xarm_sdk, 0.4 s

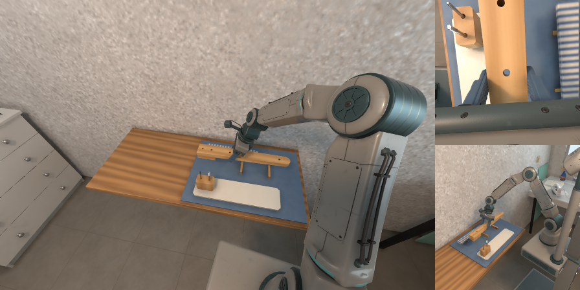R 504 267 178, -4 37 -93, 99 12 0, 49. Base. Camera 0 174 771, 66 21 -72, 30 -95 0
arm.set_servo_cartesian([503.9, 266.7, 178.4, 180.0, -21.8, 96.7])
arm.set_gripper_position(382)
base.move(0.0, 0.0, 0.0)

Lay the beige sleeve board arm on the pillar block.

arm.set_servo_cartesian([467.6, 267.4, 190.2, 180.2, -21.9, 96.7])
arm.set_gripper_position(305)
